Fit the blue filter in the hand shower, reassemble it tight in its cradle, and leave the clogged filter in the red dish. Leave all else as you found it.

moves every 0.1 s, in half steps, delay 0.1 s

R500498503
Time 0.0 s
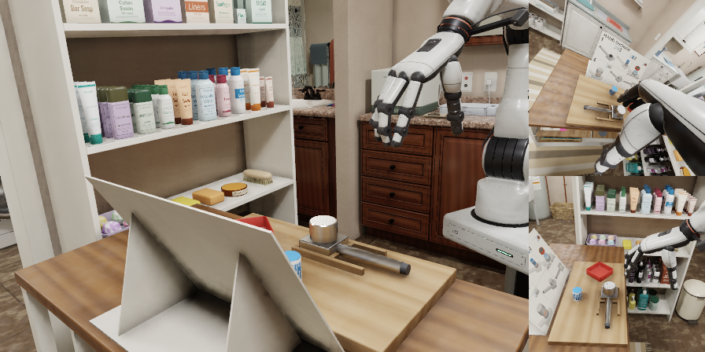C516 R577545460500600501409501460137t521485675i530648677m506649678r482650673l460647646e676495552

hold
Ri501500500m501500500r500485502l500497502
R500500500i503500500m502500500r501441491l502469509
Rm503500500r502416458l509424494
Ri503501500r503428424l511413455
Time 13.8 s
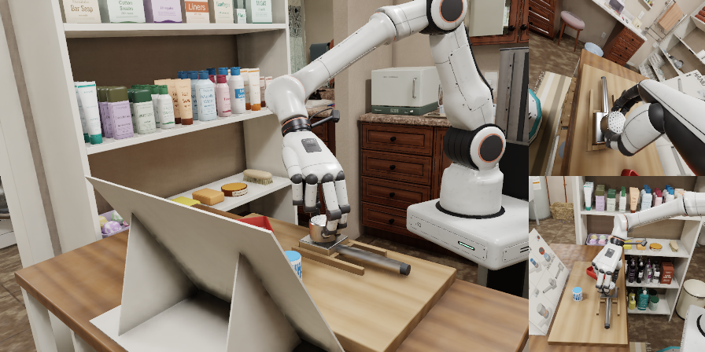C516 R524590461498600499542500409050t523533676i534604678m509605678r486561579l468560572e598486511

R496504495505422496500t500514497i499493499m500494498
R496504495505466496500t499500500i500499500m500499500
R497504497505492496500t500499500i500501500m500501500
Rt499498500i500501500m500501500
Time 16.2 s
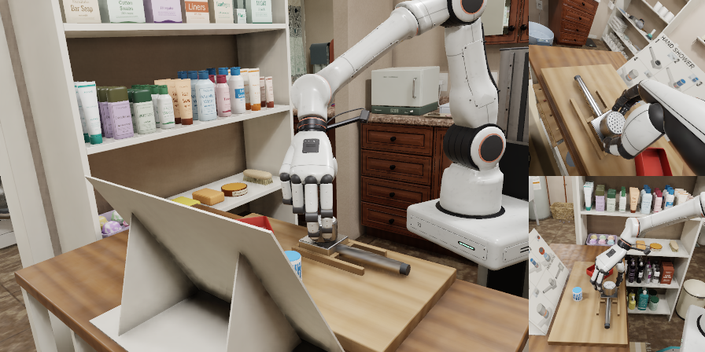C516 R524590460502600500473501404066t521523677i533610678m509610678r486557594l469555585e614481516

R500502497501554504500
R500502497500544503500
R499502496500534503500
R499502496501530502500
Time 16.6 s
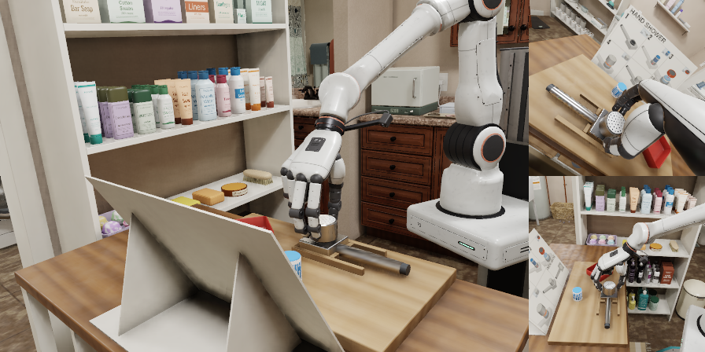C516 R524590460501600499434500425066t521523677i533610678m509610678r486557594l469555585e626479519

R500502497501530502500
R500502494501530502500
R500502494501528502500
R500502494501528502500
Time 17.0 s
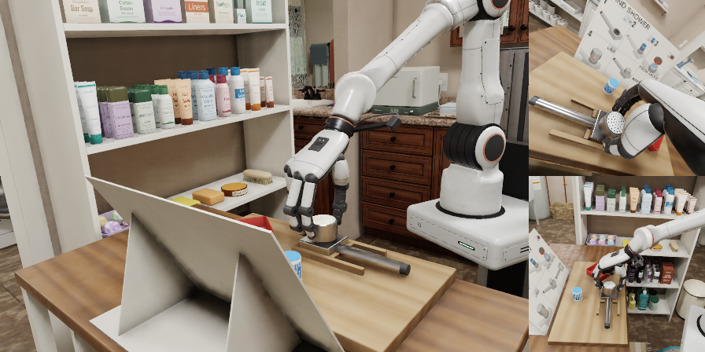C516 R524590460501600499418500443066t521523677i533610678m509610678r486557594l469555585e630479520

R500502494501530502500
R500502494502530499500
R500504494502530499500
R500504494503528500500
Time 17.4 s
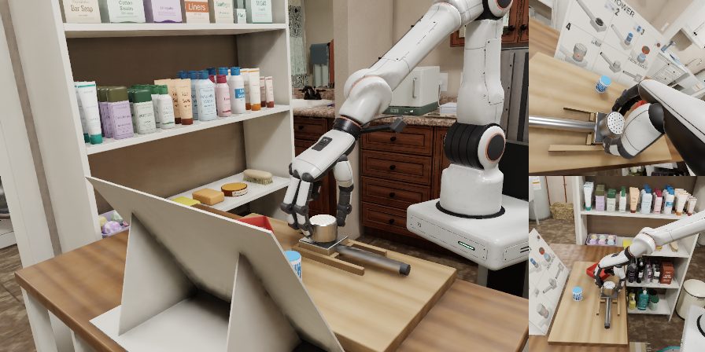C516 R524590461501600499408500460066t521523677i533610678m509610678r486557594l469555585e631479520

R500504494503528500500
R499504496500530500500
R499506496500532500500
R499506496502542499500
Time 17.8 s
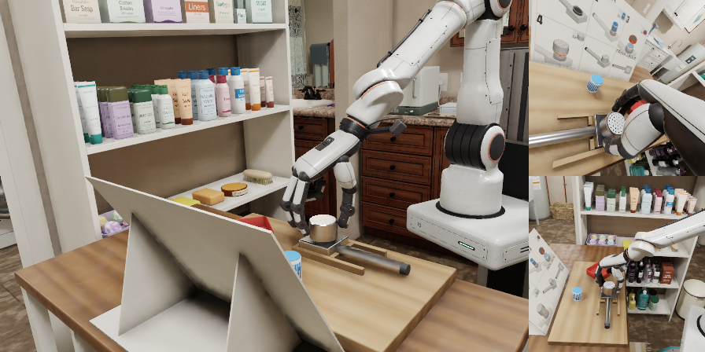C516 R524590460500600499402500482066t521523677i533610678m509610678r486557594l469555585e630479520

R499504496503556500500
R499504496503562500500
R498506494502572499500
R497506497503586497500
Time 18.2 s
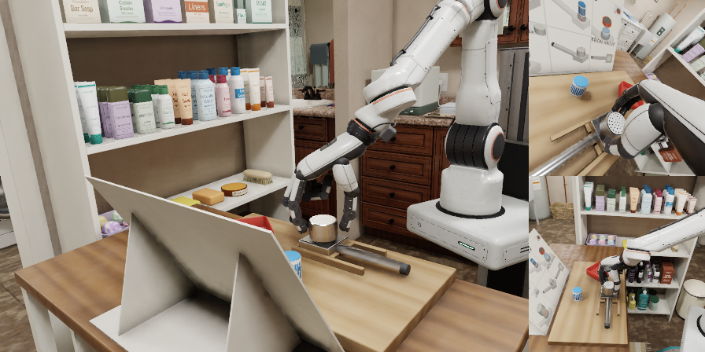C516 R524590460499600499402500521066t521523677i533610678m509610678r486557594l469555585e626479516

R499506496503596497500
R499506496503602497500
R499508496502604496500
R499508496502604496500
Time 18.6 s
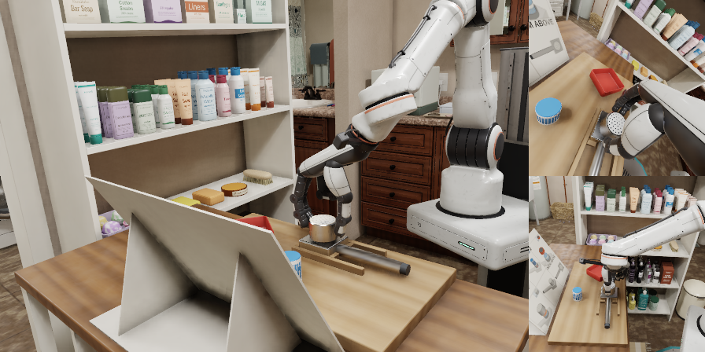C516 R524590460498600499449500586066t521523677i533610678m509610678r486557594l469555585e609485497

R500508497502606496500
R500508497499606496500
R499506496499606496500
R499506496499606496500
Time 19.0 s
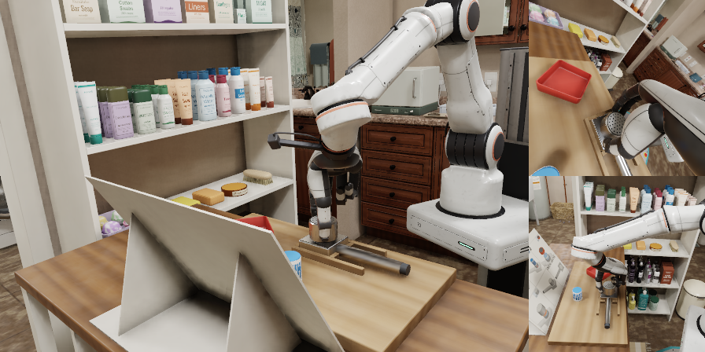C516 R524590460498600500518501598066t521523677i533610678m509610678r486557594l469555585e596493488

R499508496499586496500t500505500i500495500m500495500
R499506496497544497500
Ri500495500m500495500
R502504496t500504500i500495500m500495500
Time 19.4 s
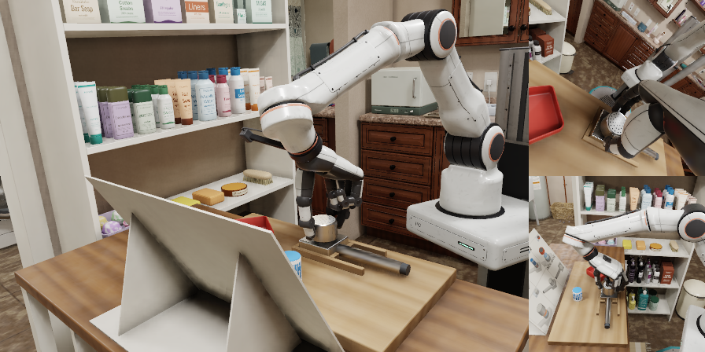C516 R524591460499600501570500571059t522526677i533606678m509606678r486557594l469555585e585500487

Rt500499500i500495500m500495500
R497504497i500495500m500495500
Rt500504499i500498499m500499499
Rt501516498i500494499m500495498r500500497l501501497
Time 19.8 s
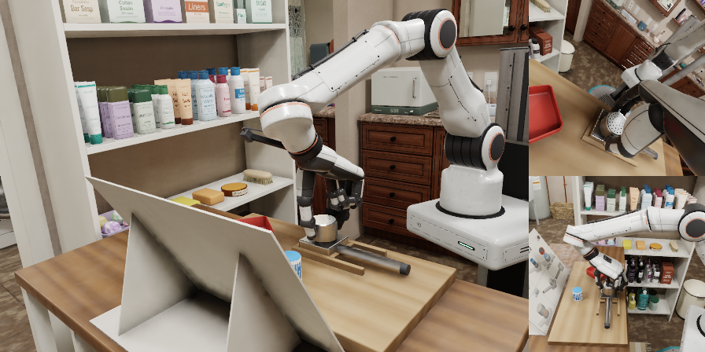C516 R525591460500600500570501571055t522526677i533602678m509601678r486557594l469555585e585499487

Rt502526495i499490498m500490497r500500496l501501496
Rt502529494i499487497m500488496r500500496
Rt502528494i498485497m499486496r500500496l501501496
R497502497r500500496
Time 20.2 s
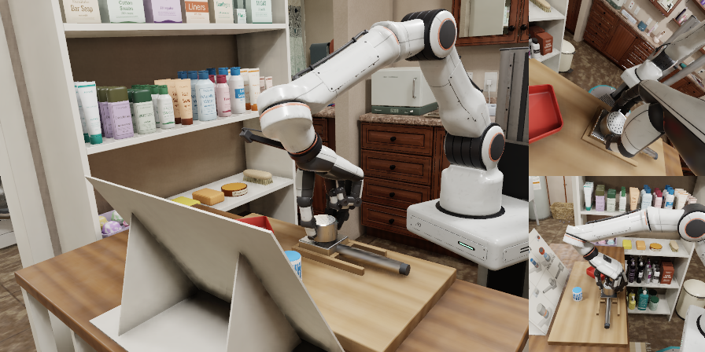C516 R525591460500600500570501572051t522529676i534602678m509601678r486557590l470556581e585500487

Rr500500496l501501497
Rm500487496r500501496l500501497
hold
Rr500501496l500501497
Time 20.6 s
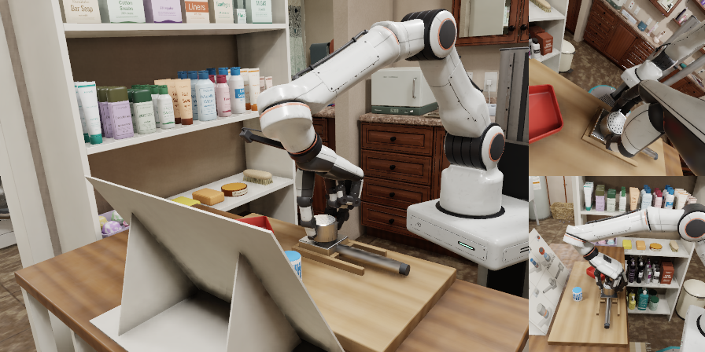C516 R525591460500600500570501572051t522529676i534601678m508601678r486558585l470558577e585500487

R496502495502496499500
R496502495502460499500r499501496l500501497
R497502497500418500500
R497502497500396500500
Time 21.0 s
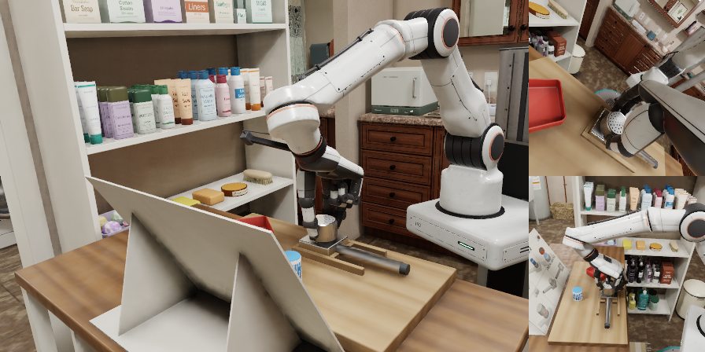C516 R524591460500600499545501589051t522529676i533602678m508601678r486559581l469559573e590497487

R496502495501392502500r500502499
R496502495501394502500
R498502494501392502500
R498502494501394502500
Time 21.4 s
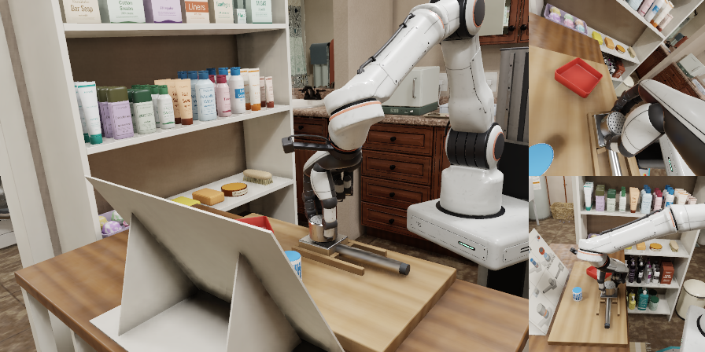C516 R524591460501600499474501597051t521529676i533602678m508601678r486560580l469559573e602489492

R498502494500396503500
R498502494500400503500
R498502494500404503500
R499502493497416503500
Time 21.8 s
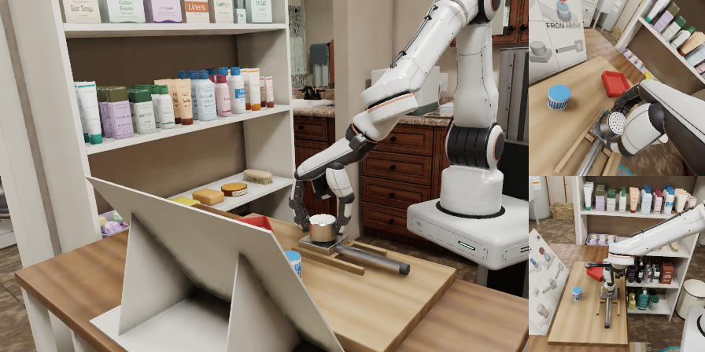C516 R524591460501600501413501549051t521529676i533601678m508601678r486560580l469559573e618481507

R499502493497428503500
R499502493498436501500
R498502494498444501500
R499502496497458503500
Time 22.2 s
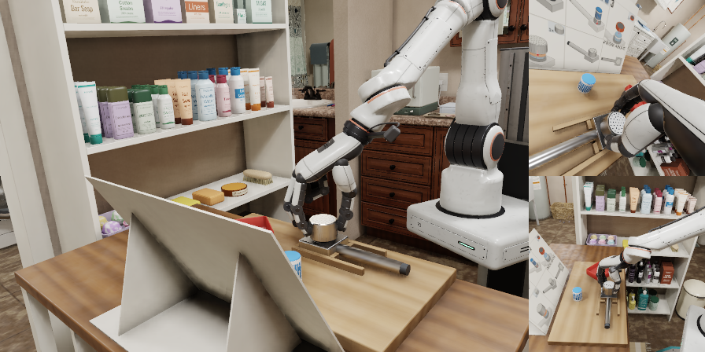C516 R524591460502600501400502495051t520529676i533601678m508601678r486560580l469559573e627479517

R498502494497468503500
R496502495498472501500
R496502495498474501500t504528494r499501499
R496502495498472501500
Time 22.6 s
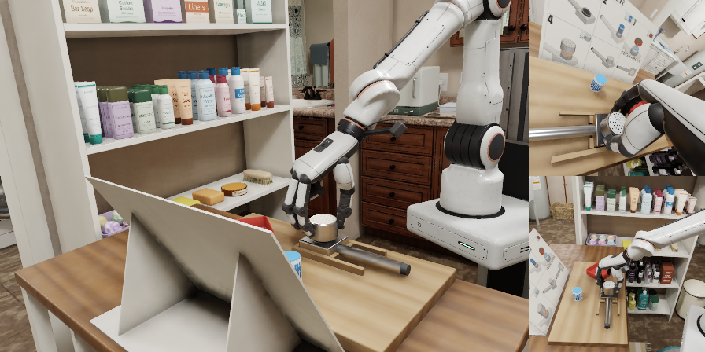C516 R524591460501600501406501467051t521529677i533601678m508601678r486560580l469559573e630479520

R496502495498472501500
R496502495498472501500
R498502494500472500500
R498502494500472500500
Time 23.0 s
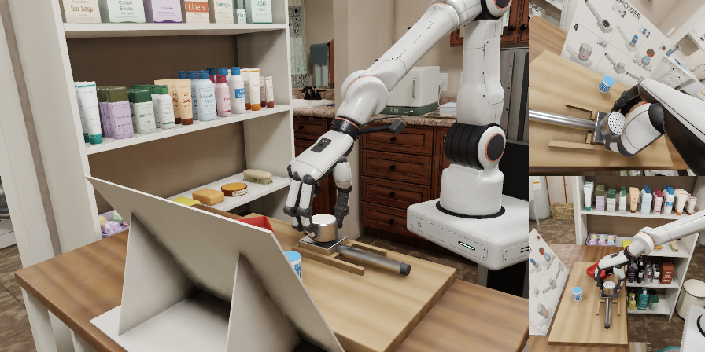C516 R524591460500600501414501449051t523529677i534601678m508600678r485561580l469559573e630479520

R498504494498470501500
R496504495497470500500
R498504494499472498500t499528494
R498504494499470498500
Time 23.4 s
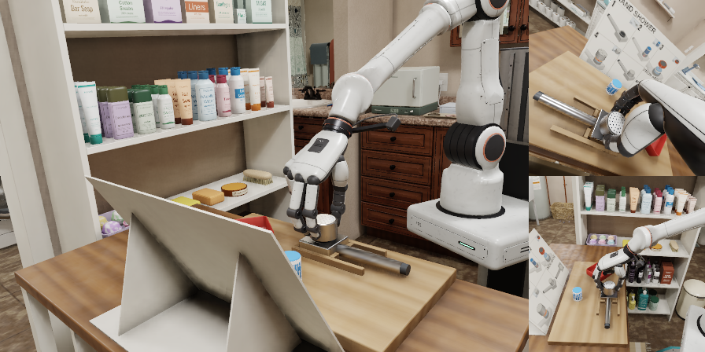C516 R524591460500600501428501431051t524529677i534601678m508600677r485561580l469559573e627479519

R499504496499466498500
R499504496499456498500
R498504494499446498500
R498504494499442498500
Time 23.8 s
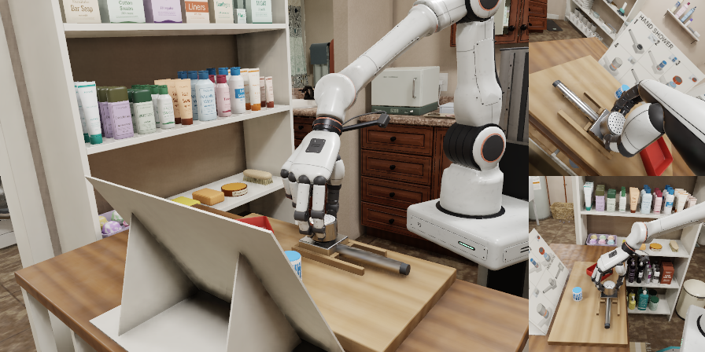C516 R524591460500600501457501410051t523529677i534601678m508600678r485561580l469559573e620480517

R499504496499432498500
R499504496499418498500
R499504496500408497500t499528493
R497504497502400496500
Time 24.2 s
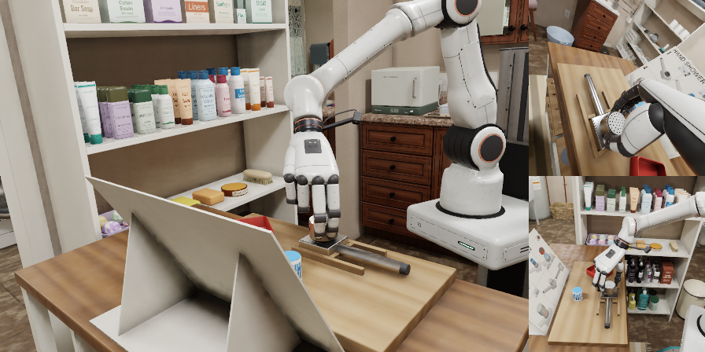C516 R524590460498600500517501401051t523529677i534601678m508600678r485561580l469559573e604484513

R497504497500396494500
R497506497502396493500
R497504497503410495500t499517497i499491498m500493498
R496504495505454496500t500503500i500498500m500499500
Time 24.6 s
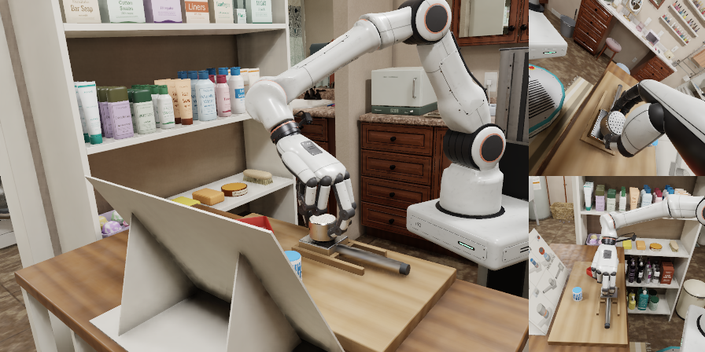C516 R524590460498600499576500435051t523529677i534601678m508600678r485561580l469559573e590491507

R497504497505488496500t500499500i500501500m500501500
Rt500498500
Rt499498500i500501500m500501500
Rt500497500i500502500m500502500
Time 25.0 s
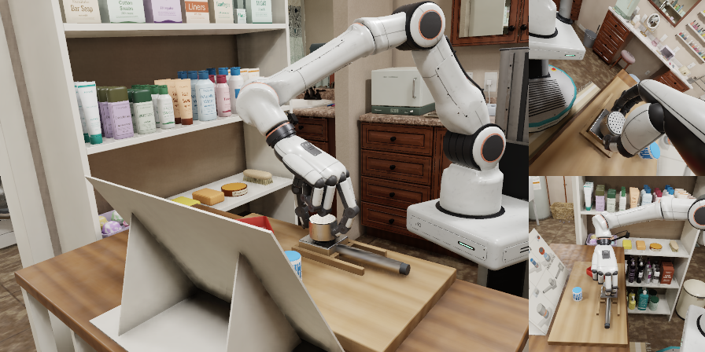C516 R524590460499600499583500445055t524527677i534604678m508602678r485561580l469559573e585494504

Rt499494500i499507500m500508500r500499502l501498503
Rt499496500i499508500m500509500r500499505l501497504
Rt498498500i500505500m500506500r501495507l501497508
R499502496500502500500i500501500m501501500r501498508l500499505
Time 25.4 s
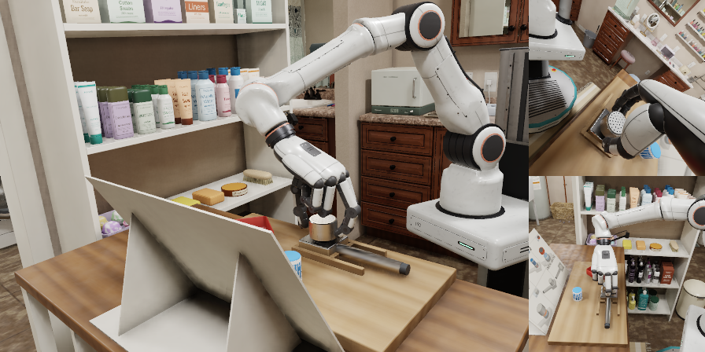C516 R524590460500600500583500444067t523522677i533611678m508611678r486559583l469557576e585494503

R499502496500516500500i500499500r500500506l501499503
R499504498500536500500r500501505l501500502
R499502498500562500500l501500502
R499502498500588500500r500500503l500500503
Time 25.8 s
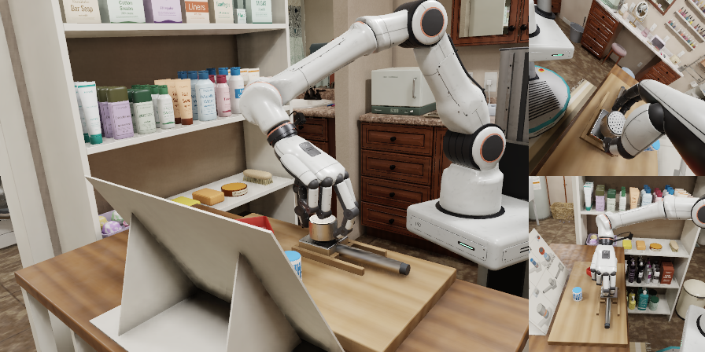C516 R524591460500600501571500429067t522522677i533610678m509610678r486558591l470556581e587492505

R500500497498600501500r500500502
R499500498497602503500l500500502
R499500498498598504500l501500502
R500502500498592504500
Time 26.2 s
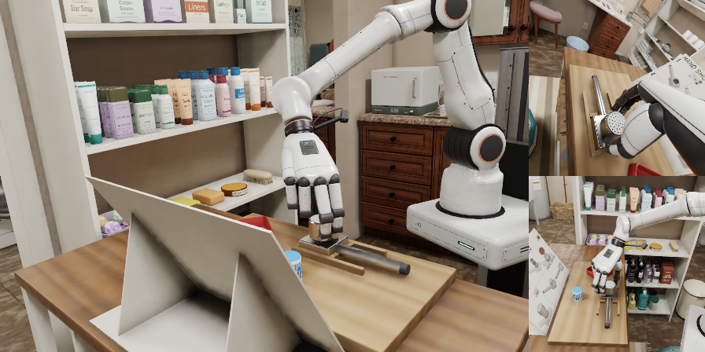C516 R524590460502600501503501400067t522522677i533610678m509610678r486558593l469556584e603484512

R502502499498580504500
R500500497498562504500
R500500497500552506500
R500502497501548504500
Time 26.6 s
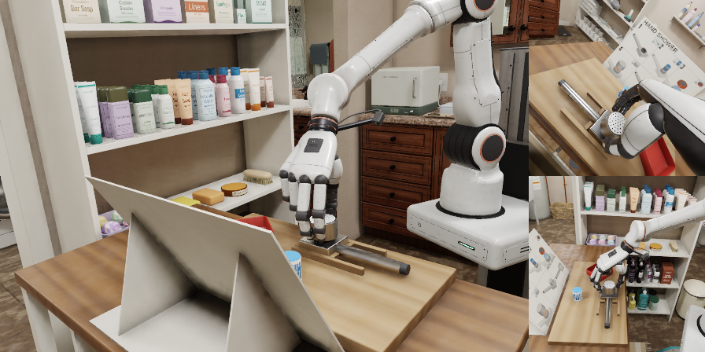C516 R524590460502600500450501413067t522522677i533610678m509610678r486558593l470556585e620480517

R500502497501546502500
R499502496501538502500
R499502496500530503500
R499502496500528503500
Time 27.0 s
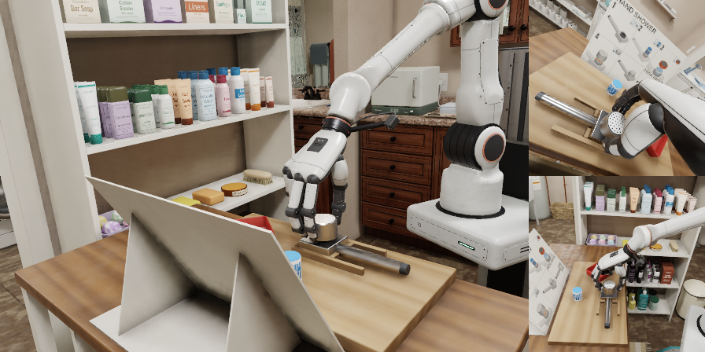C516 R524590460501600500425501434067t522522677i533610678m509610678r486558593l470556585e627479519

R500502494501528502500
R500502494503530500500
R500502494500530500500
R500502494500528500500
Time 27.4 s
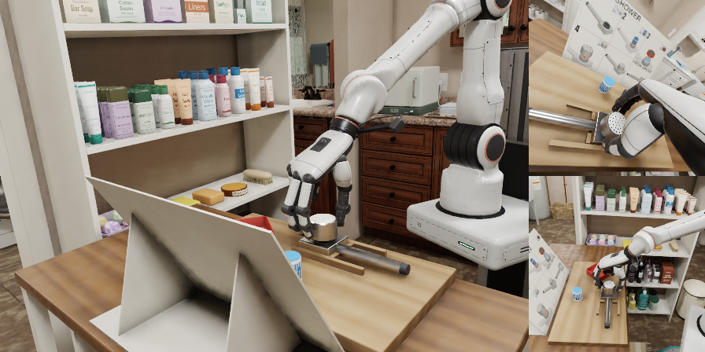C516 R524590460500600500412500453067t522522677i533610678m509610678r486558593l470556585e630479520

R500504494503530500500
R500504494503532500500
R500504494503532500500
R499504496502532499500
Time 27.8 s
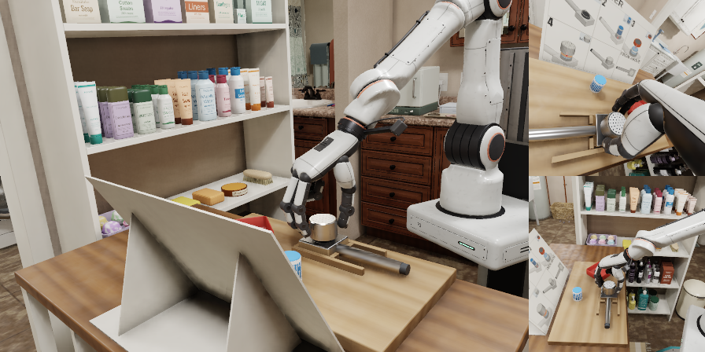C516 R524590460500600499403500475067t522522677i533610678m509610678r486558593l470556585e631479520

R499504496500532500500
R499504496501534502500
R499504496503552500500
R499506496502568499500
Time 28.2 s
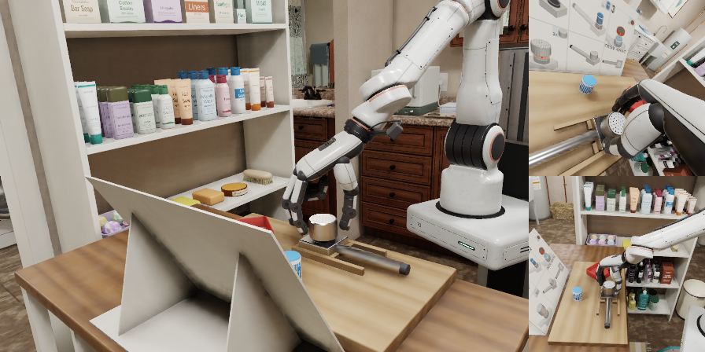C516 R524590460500600499400500503067t522522677i533610678m509610678r486558593l470556585e629479519

R497506497502580499500
R497504497503590497500
R499504496503596497500
R499506496503600497500
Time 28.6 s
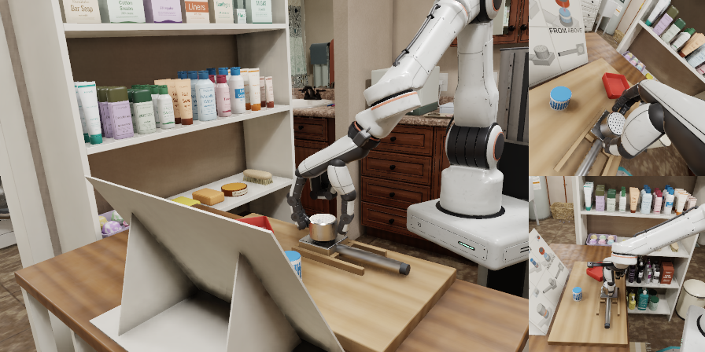C516 R524590460499600499422500562067t522522677i533610678m509610678r486558593l470556585e620481509

R499508498502602496500
R497508497502602496500
R499506496502600496500
R500506497499600496500
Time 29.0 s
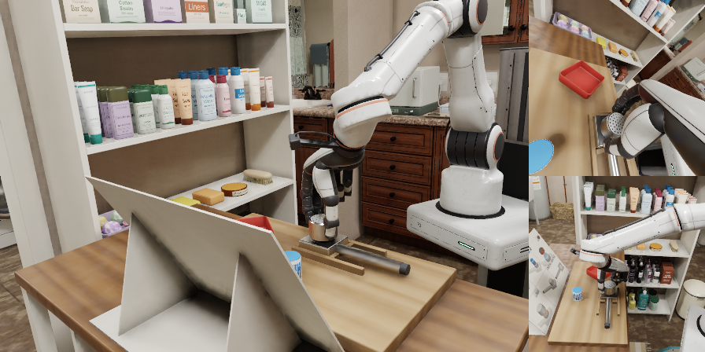C516 R524590460498600500488500599067t522522677i533610678m509610678r486558593l470556585e604488493

R500506497499602496500
R499506496499602496500
R499506496499586496500t500505500i500495500m500495500
R497506497497544497500
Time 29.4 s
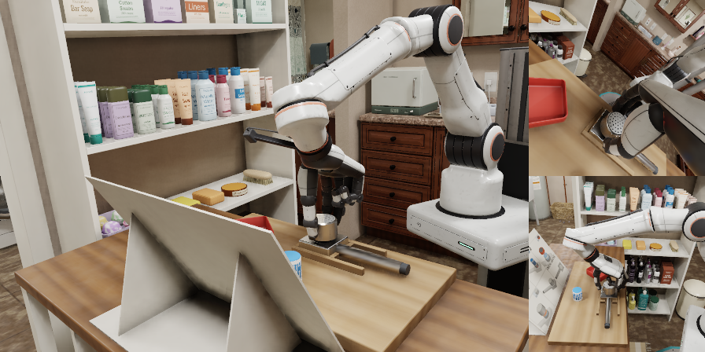C516 R524590460499600501561500579067t522522677i533610678m509610678r486558593l470556585e589498486

R499506496497512497500t500505500i500494500m500495500
Rt500504500i500494500m500495500
Rt500504500i500494500m500495500
Rt499499500i500498500m500499500
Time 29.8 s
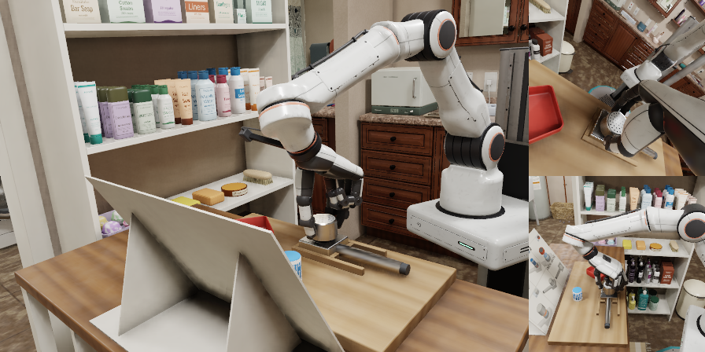C516 R524590460500600500570500571055t522528677i533603678m509604678r486558593l470556585e585500487

Rt500508499i500496499m499496499r500500499l500500499
Rt501519496i499491498m499492497r500500496l500500496
Rt502529494i499486497m499487496l501500496
Rt502527494r500500496l501501496
R497502497500496500500t502528494i498484497m500486496r499500496l501501496
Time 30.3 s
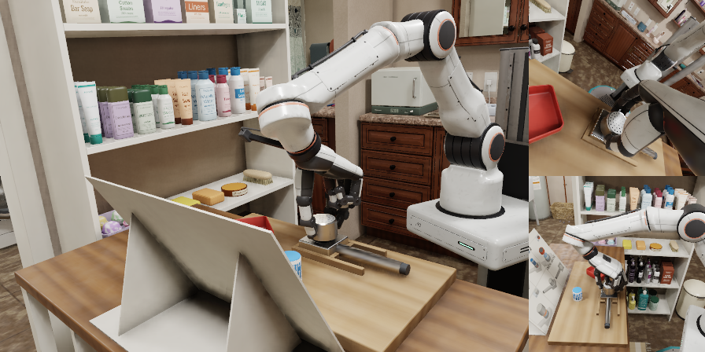C516 R524590460500600500570500572051t522530677i534602678m509603678r486557590l470556581e585500487

R497502497500464500500r499500496
R497502497500422500500r500501496l500501497
R499502496501398502500t502528493r500501496l500501497
R498502494501394502500
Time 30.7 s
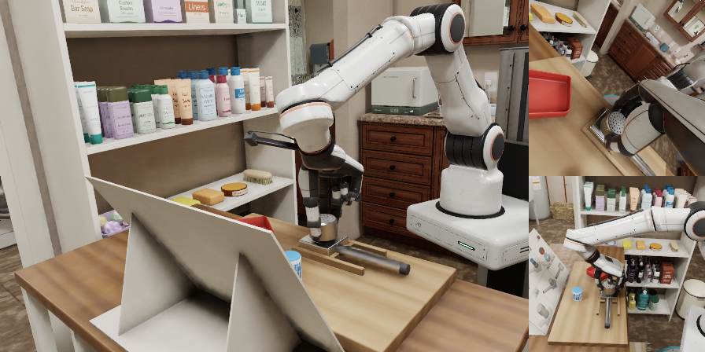C516 R524590460500600499527501596051t521530677i533601678m509602678r486558585l470557577e594494488

R498502494501394502500r500501496l500501497
R498502494501392502500
R498502494501392502500
R498502494500394503500r499502498l500501498
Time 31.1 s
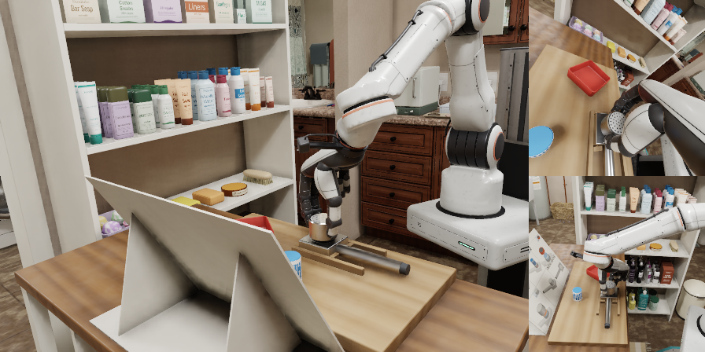C516 R524590460501600500447500585051t520530676i533601678m509602678r486559581l469558574e610485498

R499502496498400501500
R500502494498404501500
R500502494498414501500
R500502494497426503500t505528493r500501499
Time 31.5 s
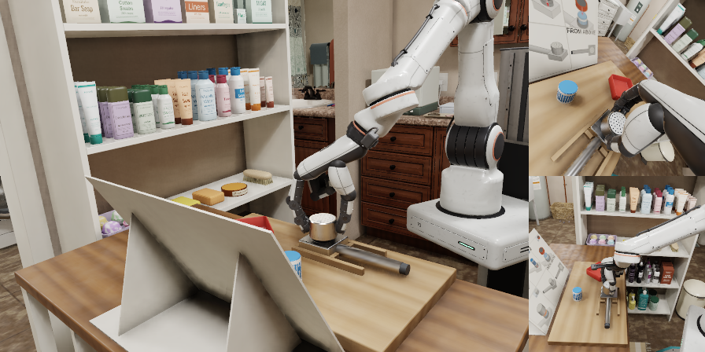C516 R524590460501600501404501527051t520530676i533601678m509602678r486560580l469559572e623480514

R499504496497434503500
R499504496498442501500
R499502496498458501500
R498502494498470501500
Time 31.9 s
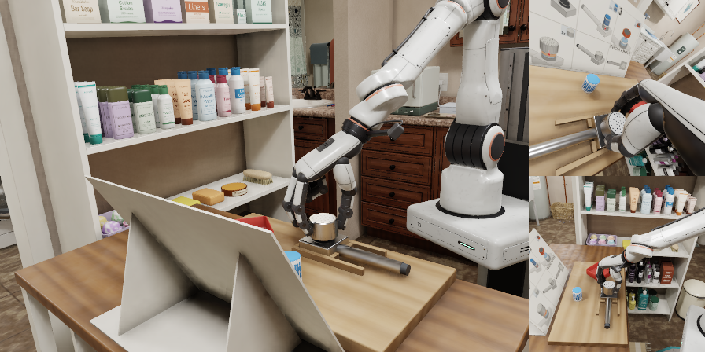C516 R524590460501600501401501487051t520529676i533601678m509602678r486561579l469559572e629479519

R498502494498472501500
R497502497498472501500
R497504497497472500500
R498504494499472498500
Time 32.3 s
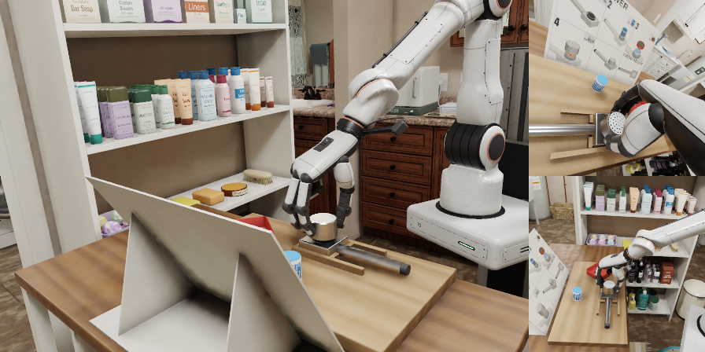C516 R524590460500600500408500462051t521529676i533601678m509601678r486561579l469559572e630479520

R498502494500472500500
R497502497500470500500
R497504497500470500500
R498504494500472500500
